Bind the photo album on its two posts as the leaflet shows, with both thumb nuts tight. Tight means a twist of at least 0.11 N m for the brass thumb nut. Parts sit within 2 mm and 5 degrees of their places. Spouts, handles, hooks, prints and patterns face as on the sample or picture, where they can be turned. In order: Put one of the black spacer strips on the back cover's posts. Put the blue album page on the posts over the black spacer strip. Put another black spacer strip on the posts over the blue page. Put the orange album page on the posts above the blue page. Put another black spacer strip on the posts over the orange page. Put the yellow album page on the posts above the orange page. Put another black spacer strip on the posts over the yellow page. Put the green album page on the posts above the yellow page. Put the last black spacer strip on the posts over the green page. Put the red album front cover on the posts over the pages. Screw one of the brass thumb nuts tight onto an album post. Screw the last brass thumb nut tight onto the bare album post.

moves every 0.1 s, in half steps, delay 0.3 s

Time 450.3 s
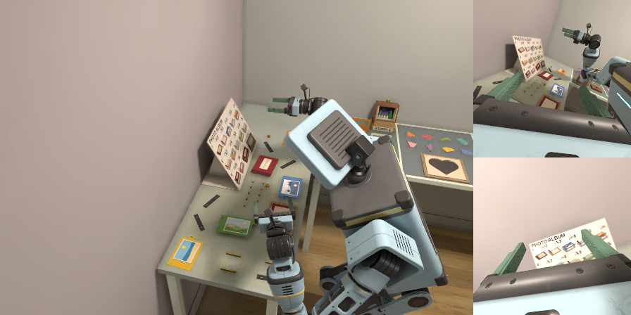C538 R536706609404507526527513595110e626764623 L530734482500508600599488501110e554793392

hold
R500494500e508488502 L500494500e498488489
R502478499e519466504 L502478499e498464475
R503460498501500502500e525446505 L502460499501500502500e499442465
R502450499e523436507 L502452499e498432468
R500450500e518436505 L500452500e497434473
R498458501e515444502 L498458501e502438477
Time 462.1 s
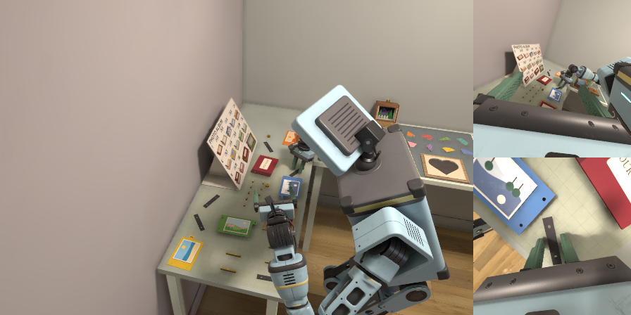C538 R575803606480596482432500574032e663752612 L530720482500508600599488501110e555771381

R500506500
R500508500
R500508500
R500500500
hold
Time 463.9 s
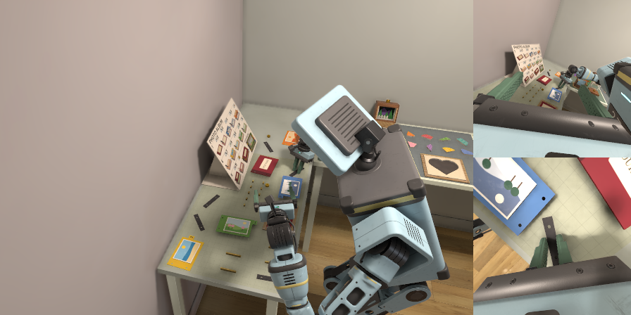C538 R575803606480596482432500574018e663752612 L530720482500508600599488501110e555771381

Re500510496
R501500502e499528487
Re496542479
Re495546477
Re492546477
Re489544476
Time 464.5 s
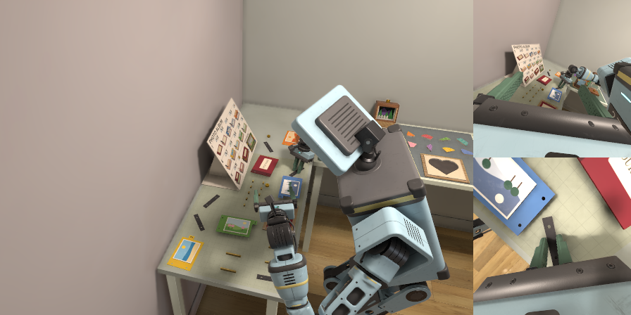C538 R575803606480596482432500574018e663755611 L530720482500508600599488501110e555771381

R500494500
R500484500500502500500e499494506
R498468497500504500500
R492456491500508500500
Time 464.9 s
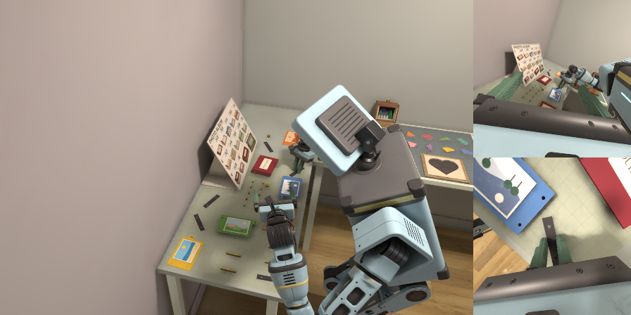C538 R575803606480596482432500574018e661765605 L530720482500508600599488501110e555771381

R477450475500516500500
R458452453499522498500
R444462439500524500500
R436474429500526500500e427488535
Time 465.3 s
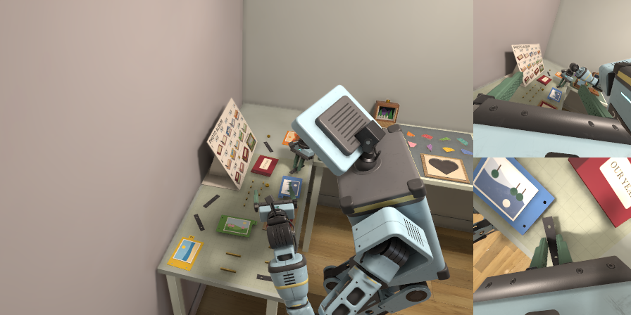C538 R574796605479596483436499577018e658762609 L530720482500508600599488501110e555771381

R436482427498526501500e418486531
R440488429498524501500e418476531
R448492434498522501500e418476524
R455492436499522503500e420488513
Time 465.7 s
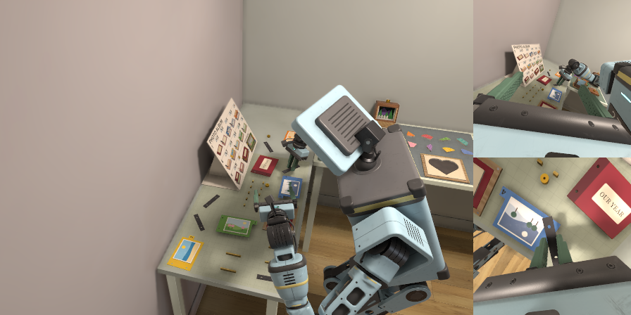C538 R561788591477596487451500587018e643758617 L530720482500508600599488501110e555771381

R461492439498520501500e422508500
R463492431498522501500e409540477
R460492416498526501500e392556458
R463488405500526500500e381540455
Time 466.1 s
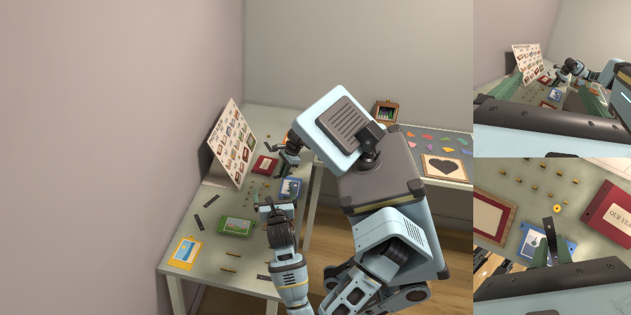C538 R551786576474596492467499594018e625756620 L530720482500508600599488501110e555771381

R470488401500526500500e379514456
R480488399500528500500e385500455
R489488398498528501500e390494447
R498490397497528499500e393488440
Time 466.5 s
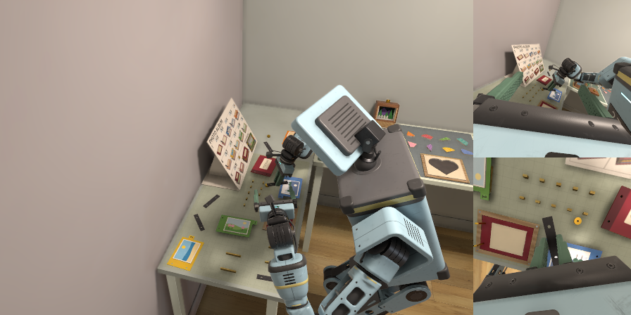C538 R543784558473596496485500599018e601764611 L530720482500508600599488501110e555771381

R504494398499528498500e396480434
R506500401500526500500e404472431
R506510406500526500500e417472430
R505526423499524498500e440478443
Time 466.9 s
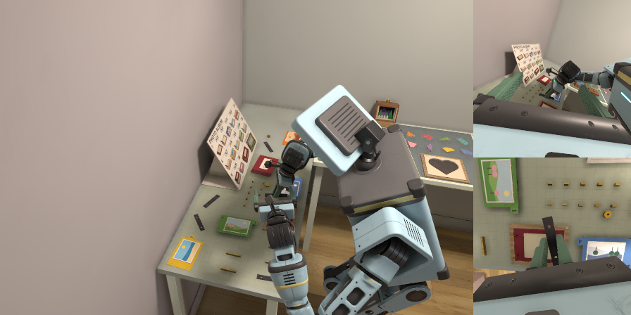C538 R541782535473596502506500600018e577762598 L530720482500508600599488501110e555771381

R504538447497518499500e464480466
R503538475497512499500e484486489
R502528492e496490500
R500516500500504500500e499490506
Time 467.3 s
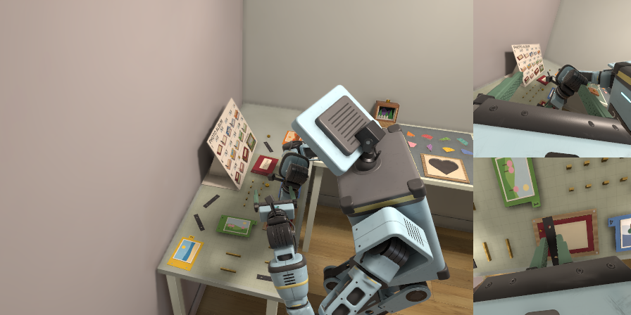C538 R542785517474596507523499597018e563756586 L530720482500508600599488501110e555771381

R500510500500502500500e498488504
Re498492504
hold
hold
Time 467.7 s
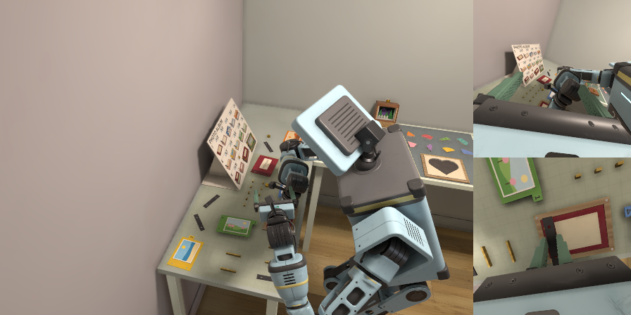C538 R542791515474596508528500596018e562754586 L530720482500508600599488501110e555771381

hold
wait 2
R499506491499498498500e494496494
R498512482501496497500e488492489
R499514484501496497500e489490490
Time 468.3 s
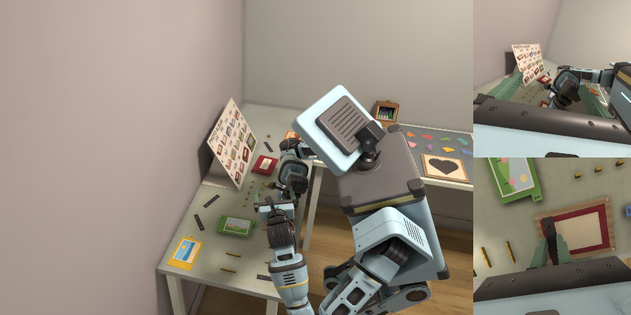C538 R542791515474596508528500596018e562754586 L530720482500508600599488501110e555771381

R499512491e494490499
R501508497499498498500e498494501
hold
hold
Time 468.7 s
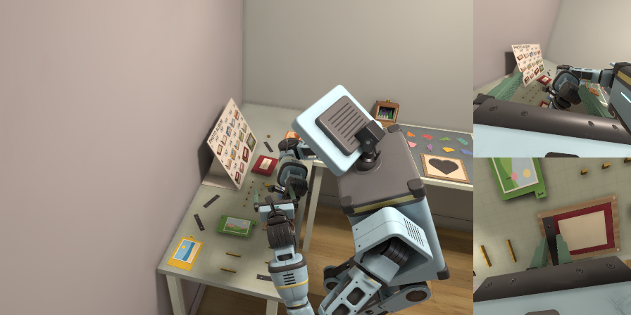C538 R542793512476597507526499597018e560752585 L530720482500508600599488501110e555771381

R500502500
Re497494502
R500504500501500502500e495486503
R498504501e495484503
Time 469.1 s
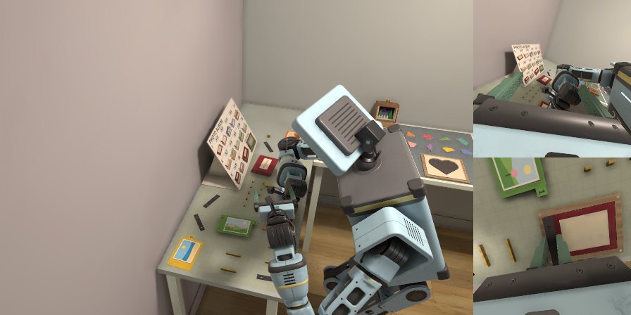C538 R542794512476597507525500597018e560751585 L530720482500508600599488501110e555771381

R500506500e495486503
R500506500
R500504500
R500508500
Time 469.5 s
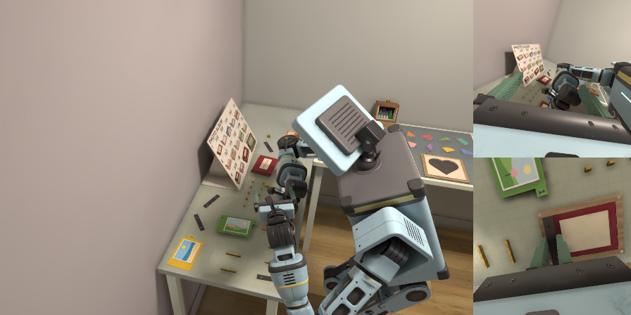C538 R542795512475597507525499597018e559749585 L530720482500508600599488501110e555771381

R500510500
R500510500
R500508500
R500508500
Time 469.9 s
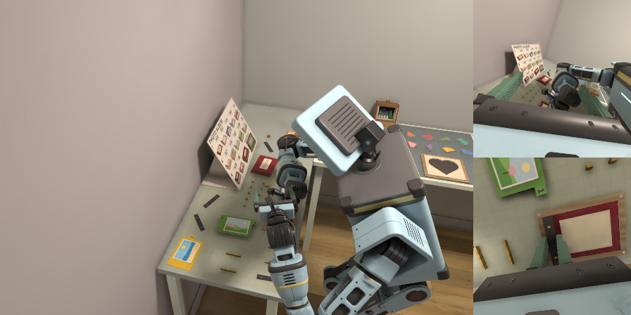C538 R542797512475597507525499597018e559749585 L530720482500508600599488501110e555771381

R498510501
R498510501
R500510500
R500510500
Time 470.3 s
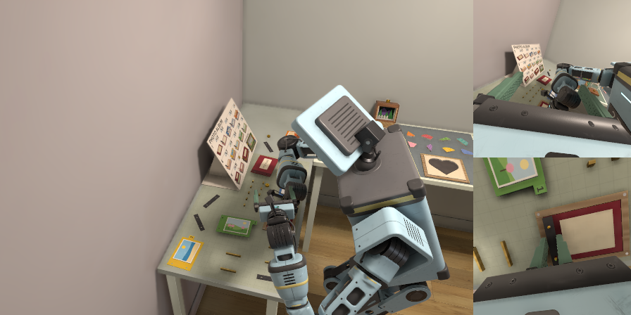C538 R542799512475597507525499597018e559750585 L530720482500508600599488501110e555771381

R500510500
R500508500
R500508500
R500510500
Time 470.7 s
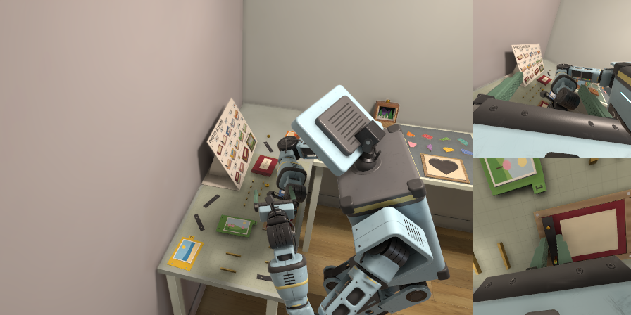C538 R542801512475597507525499597018e560751585 L530720482500508600599488501110e555771381

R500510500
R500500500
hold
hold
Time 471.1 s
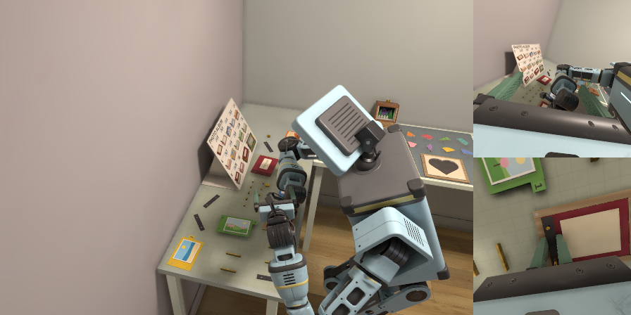C538 R542802512475597507525500597018e560752586 L530720482500508600599488501110e555771381

hold
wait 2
R500500500500500500510
R500500500500500500505
hold
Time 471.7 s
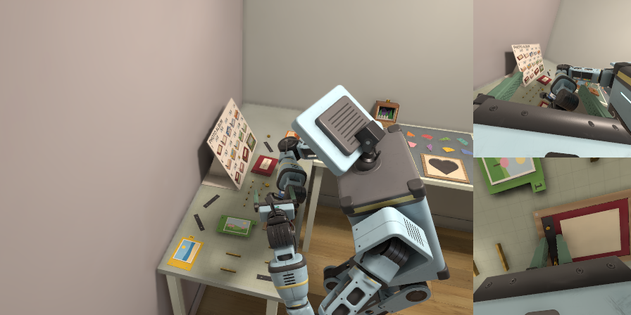C538 R542802512475597507525499597018e560752585 L530720482500508600599488501110e555771381

hold
hold
hold
hold
hold
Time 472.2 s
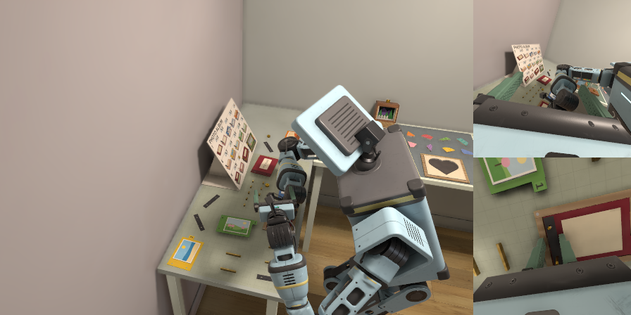C538 R542802511475597507525500597028e560752585 L530720482500508600599488501110e555771381

hold
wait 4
R500492500
R500482500500500500540
R500464500500502500540
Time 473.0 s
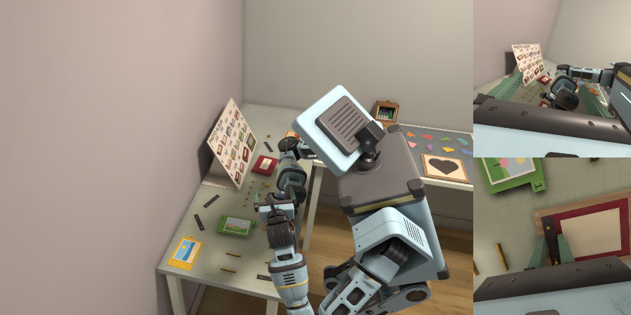C538 R542802512475597507525499597023e560752586 L530720482500508600599488501110e555771381

R501450502499506498540e484462501
R499444513498518497540e482438509
R494446528498530497540e489430519
R489458545497536495538e507448533
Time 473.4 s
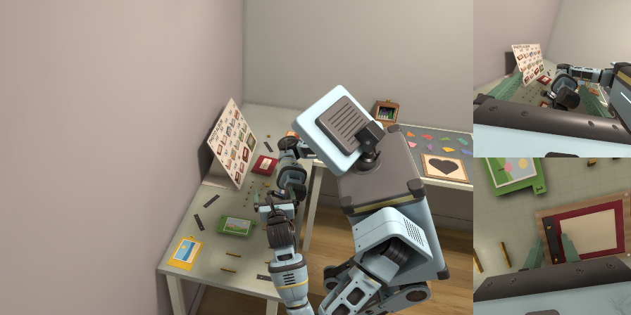C538 R542796512476597507526499597050e558747586 L530720482500508600599488501110e555771381

R486470559497538492500
R485482569498538494500
R486492571497538495500
R490496570495538496500
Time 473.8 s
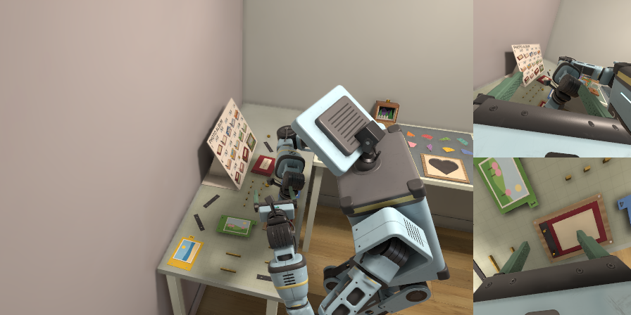C538 R540786519481598510547500588108e559736592 L530720482500508600599488501110e555771381

R496496571495538496500
R506498572497538495500
R512498571497536495500
R523498569495536496500e560486549
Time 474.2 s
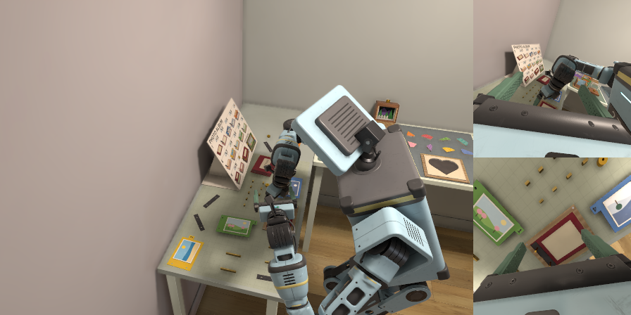C538 R538784535488599512570500571110e569735604 L530720482500508600599488501110e555771381

R529498567494538499500
R535498563494538499500
R541498560495538496500
R543498556493538497500
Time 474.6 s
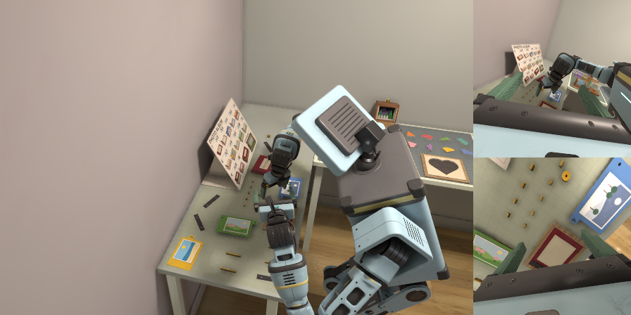C538 R541783550494599511588500548110e582733614 L530720482500508600599488501110e555771381

R546498554494538499500
R549500554494538499500
R550506551494536499500
R548514550494536499500
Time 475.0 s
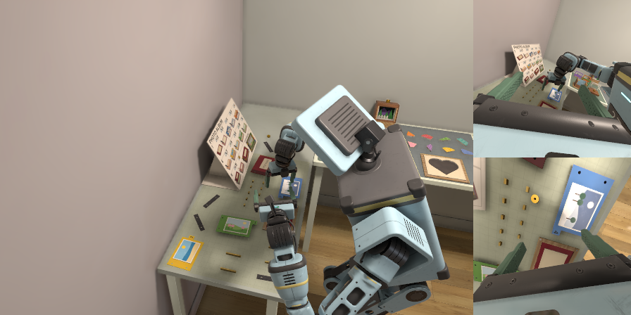C538 R550783563498600507598500521110e599731623 L530720482500508600599488501110e555771381

R544522546496536500500
R532530534496532500500
R521536522496526500500
R510532512496518500500
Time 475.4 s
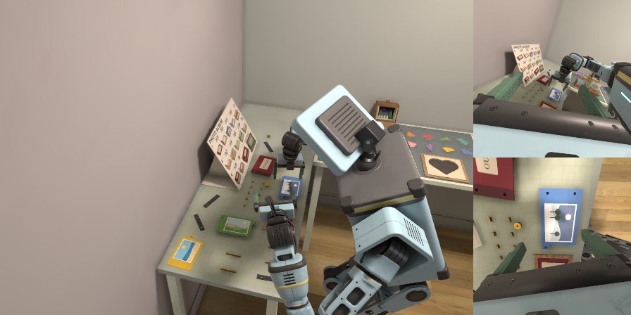C538 R561785574500600503600500493110e618726627 L530720482500508600599488501110e555771381

R503524505498510501500
R500514500500506500500
R500508500
R500504500
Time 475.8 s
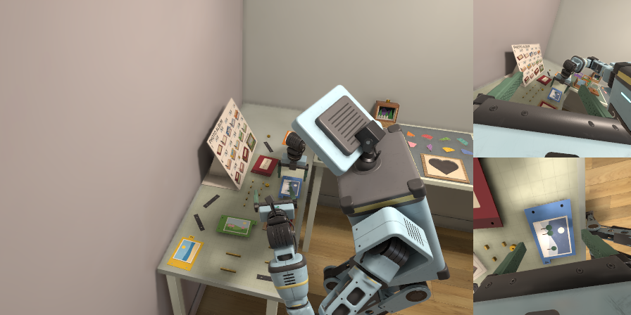C538 R565792579500600500597500476110e624725628 L530720482500508600599488501110e555771381

hold
hold
hold
hold
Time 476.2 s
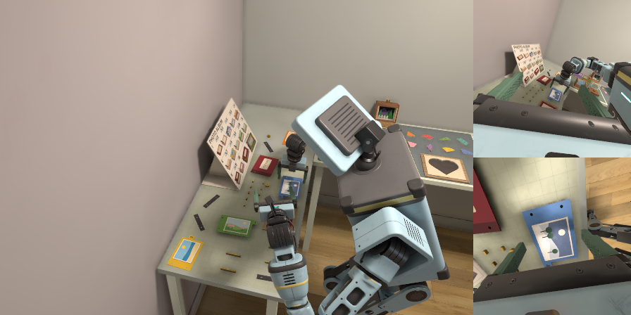C538 R565794579500600500597500474110e623726628 L530720482500508600599488501110e555771381

hold
R500508496500498500500
R499516491
R498524489500498500500
R499528491500496500500
R500528496
R499522498
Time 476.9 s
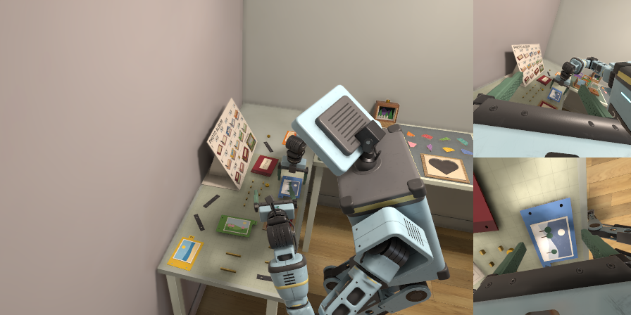C538 R564796577500600500597500475110e621727628 L530720482500508600599488501110e555771381

R500516500
R500510500
R500504500
hold
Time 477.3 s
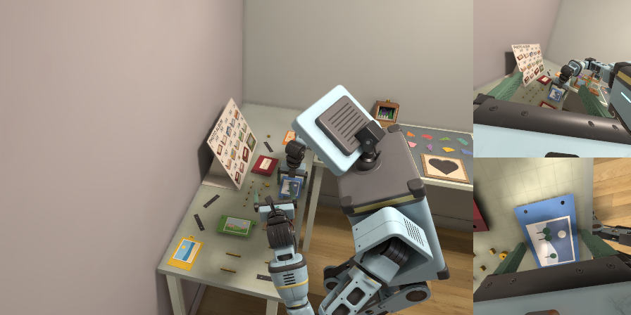C538 R564801576500600500597500477110e620729627 L530720482500508600599488501110e555771381

hold
R500500500500500500487
hold
hold
hold
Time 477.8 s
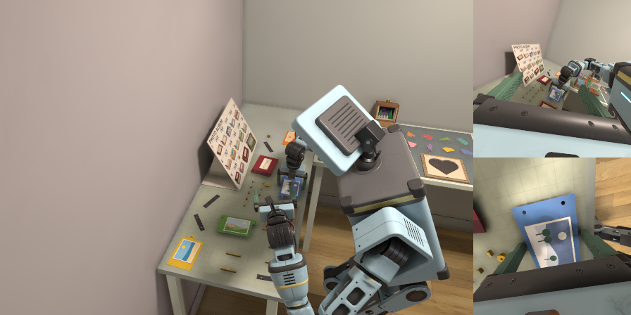C538 R564802576500600500597500477110e620729627 L530720482500508600599488501110e555771381

R500498500500500500497
R500494500
R500488500
R500484500
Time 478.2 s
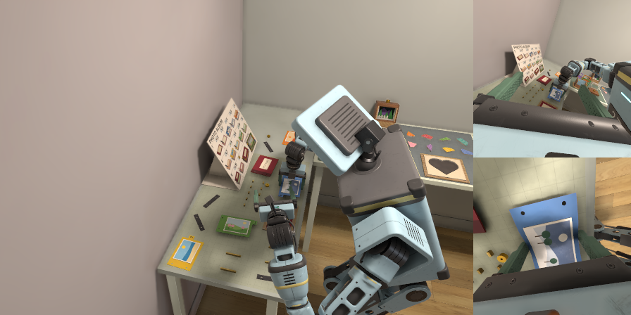C538 R564802576500600500597500477094e620729627 L530720482500508600599488501110e555771381

R500488500
hold
R500500500500500500503
R500500500
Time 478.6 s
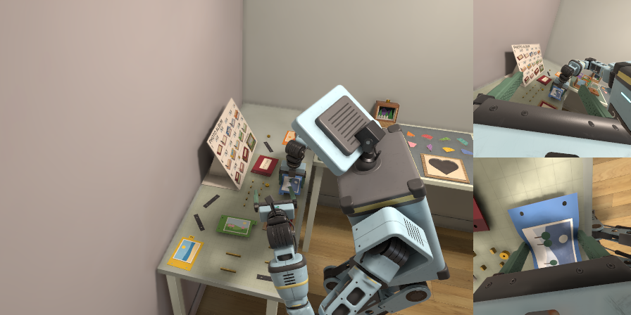C538 R564799576500600500597500477094e620728627 L530720482500508600599488501110e555771381

hold
R500500500500500500497
hold
hold
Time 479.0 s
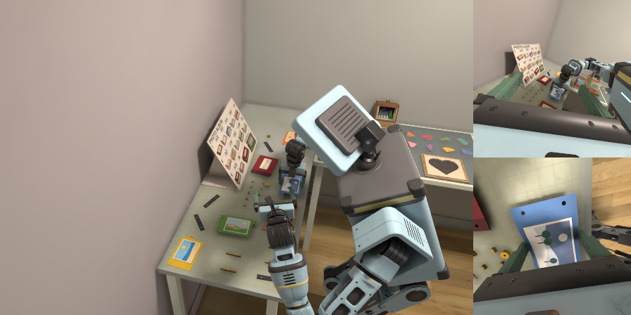C538 R564799576500600500597500477098e620728627 L530720482500508600599488501110e555771381

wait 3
R500494500500496500500
R500488500500492500500
R499484498500484500500
R500484496500476500500
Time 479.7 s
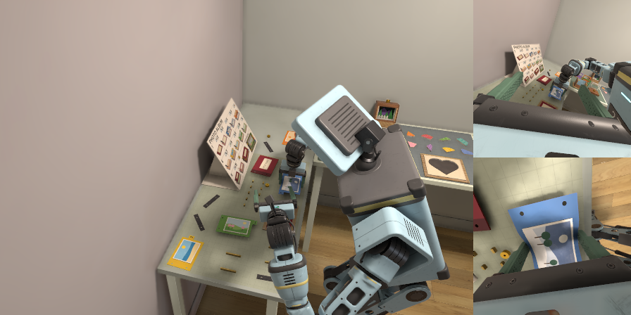C538 R564799576500600500597500477095e620728627 L530720482500508600599488501110e555771381

R498482494500470500500
R496480491500466500500
R494480487500462500500
R495484484500462500500
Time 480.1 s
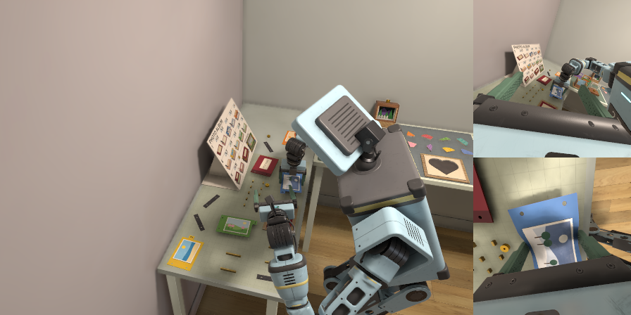C538 R564796576500600500600500491095e620728627 L530720482500508600599488501110e555771381

R494486483500462500500
R493488481500462500500
R492488479500464500500
R494490480500464500500
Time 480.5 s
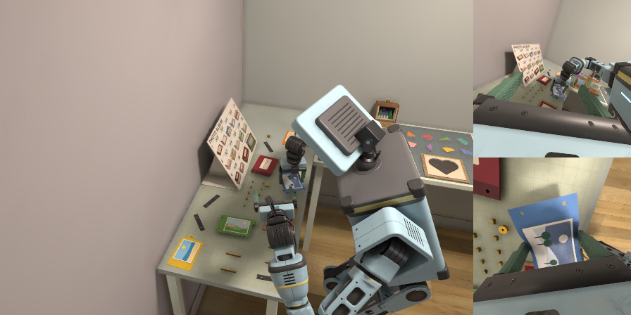C538 R563792573500600500598500519095e617728627 L530720482500508600599488501110e555771381

R493492478500464500500
R493492478500464500500e473500496
R493494478500462500500
R492494479500462500500
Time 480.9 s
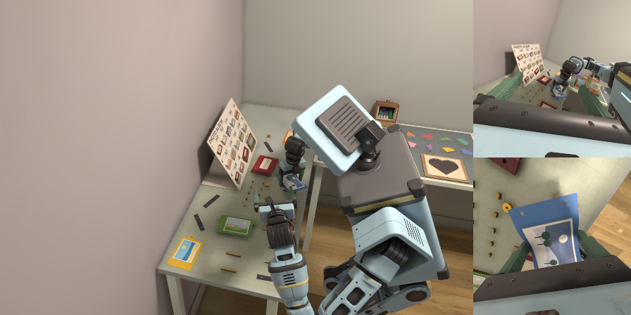C538 R562790569500600500589500546095e612730626 L530720482500508600599488501110e555771381

R492496477500462500500
R490496478500464500500
R490496478500464500500
R492496477500464500500
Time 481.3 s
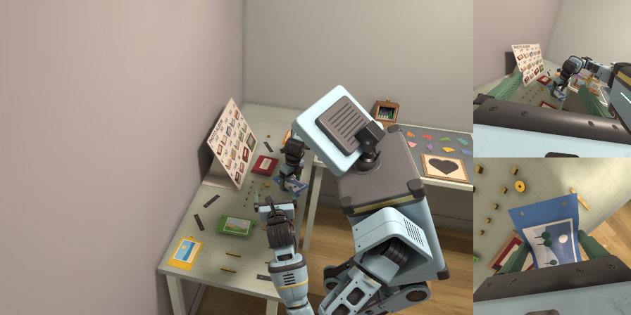C538 R560788564500600500572500569095e606731625 L530720482500508600599488501110e555771381

R493496478500462500500
R493498478500462500500
R492498477500464500500
R492498477500464500500
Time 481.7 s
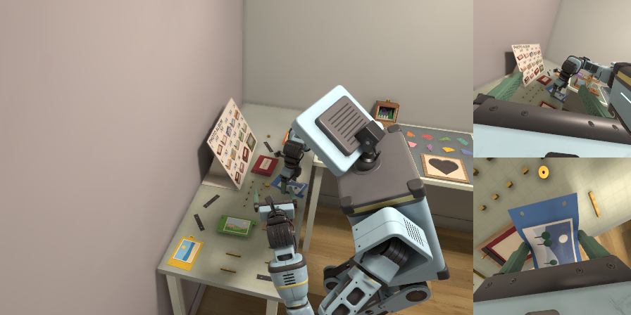C538 R558787559500600500550500587095e600733623 L530720482500508600599488501110e555771381

R492498477498462501500
R490498478500462500500e476500492
R492498479500464500500e474498488
R492498477500464500500e474500488
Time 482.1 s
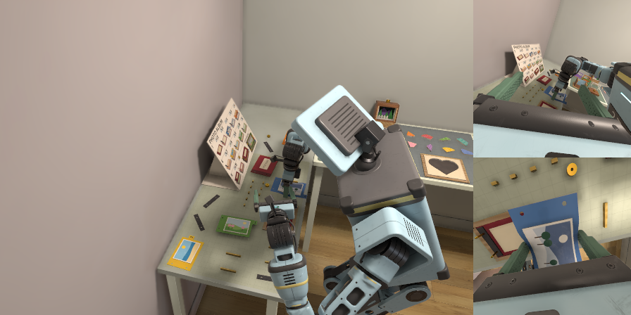C538 R557787554500600500524500597095e595734621 L530720482500508600599488501110e555771381

R492500477499464498500
R490498478500462500500
R493500478500462500500
R493500478500464500500
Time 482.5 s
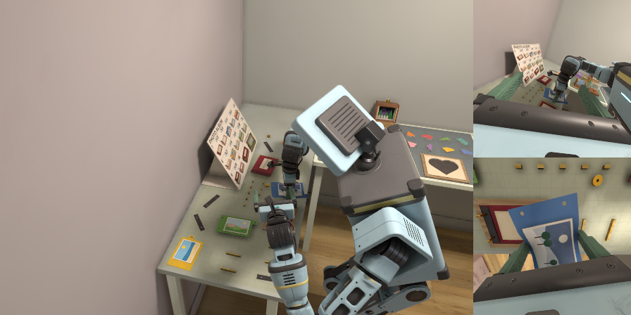C538 R555786549500600500495500600095e589734618 L530720482500508600599488501110e555771381

R492500477500464500500
R492502477500462500500
R492502477500462500500
R492502477500464500500
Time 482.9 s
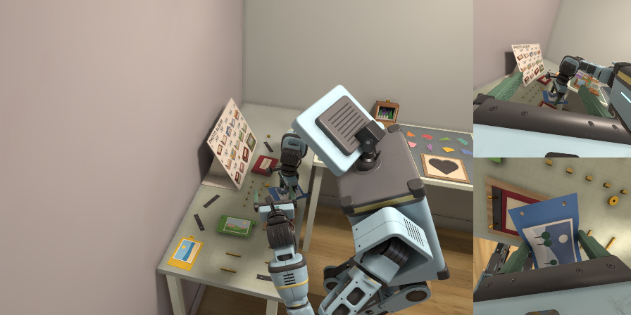C538 R553786545500600500471500596095e585735616 L530720482500508600599488501110e555771381

R493504478500464500500
R493506478500464500500e480498487
R492506479500462500500
R492508479499462498500
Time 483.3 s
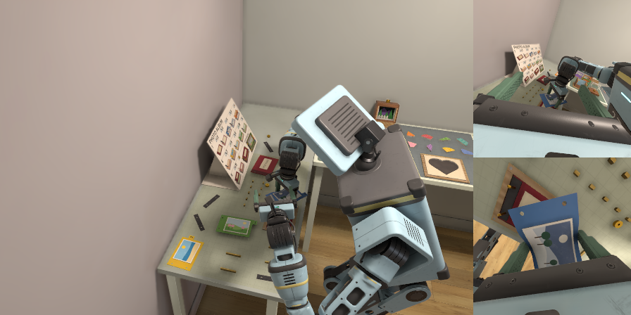C538 R551787539500600500442500582095e578737611 L530720482500508600599488501110e555771381

R493510478497464499500
R493514481498464501500
R495516484500464500500
R497518488500464500500
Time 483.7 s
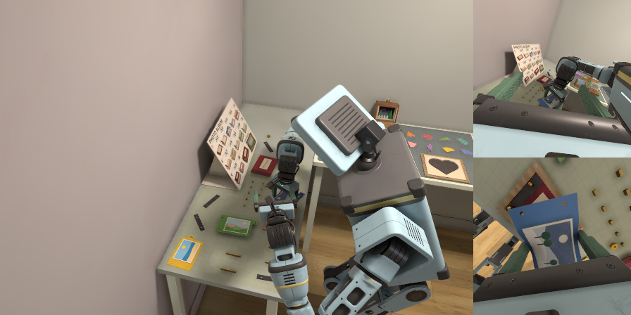C538 R550788534501600500421501562095e574737607 L530720482500508600599488501110e555771381

R497518492500466500500
R497518495500470500500
R499518498500480500500
R500516500500488500500
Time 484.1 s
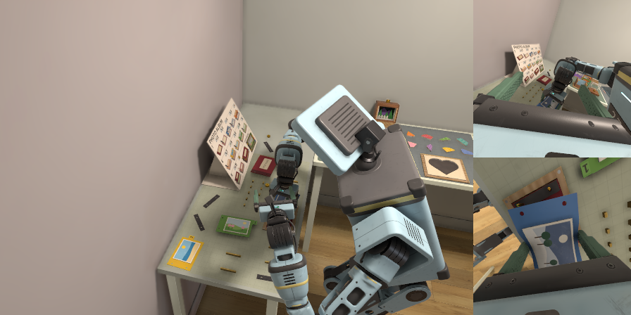C538 R549792531501600499408501538095e572739605 L530720482500508600599488501110e555771381

R500510500
R500506500
R500504500
hold
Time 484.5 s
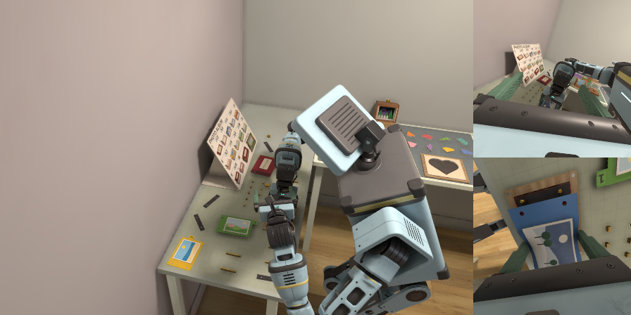C538 R548796530501600500403501525095e572740605 L530720482500508600599488501110e555771381

hold
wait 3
R497502488
R495504477501500502500
R494508480
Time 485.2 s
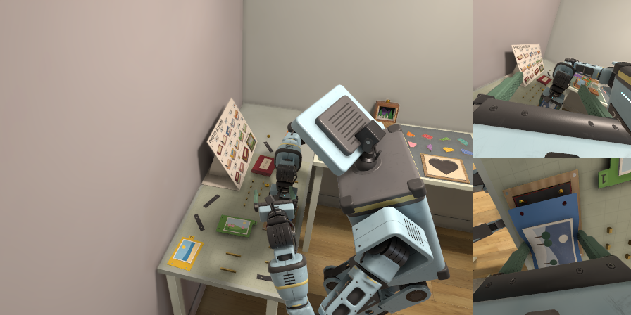C538 R548796530501600500403501525095e572741605 L530720482500508600599488501110e555771381

R497510488
R500508496
hold
hold
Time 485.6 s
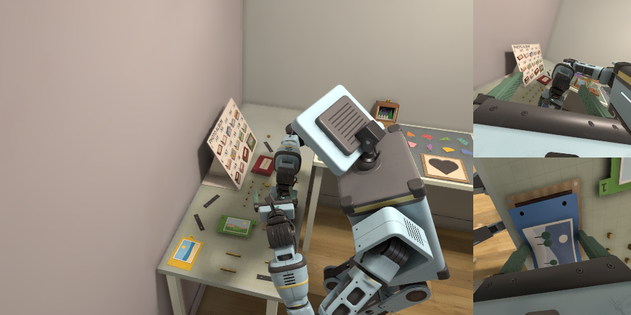C538 R548797527500600500403500525095e569742602 L530720482500508600599488501110e555771381

hold
R500502500502500499500
R500506500e494494499
R500508500e496496498
R500506500
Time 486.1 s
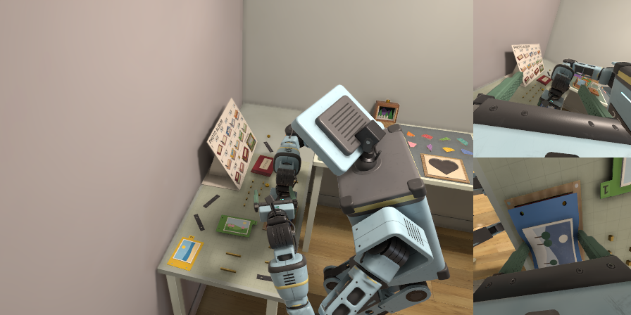C538 R547798527500600500403500525095e569743601 L530720482500508600599488501110e555771381

R500506500
R500508500
R500508500
R500508500
